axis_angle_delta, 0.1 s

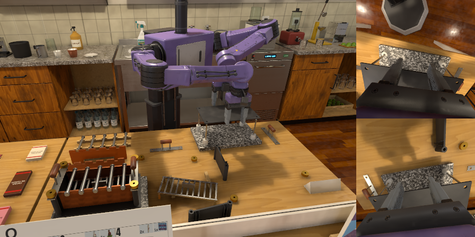R 478 -72 147, 0 0 -100, -51 -86 0, 60. L 325 18 147, -2 0 -100, 51 86 -1, 61. Base. Camera 959 -808 636, -66 57 -49, 66 76 0

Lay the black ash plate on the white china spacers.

right position: -0.7 0.3 -0.8; rotation: 0.22 0.94 0.26 1.5; gripper: 6.0
left position: 0.7 -0.2 -0.6; rotation: -0.22 -0.98 -0.02 1.5; gripper: 6.0
base: 0.0 0.0 0.0
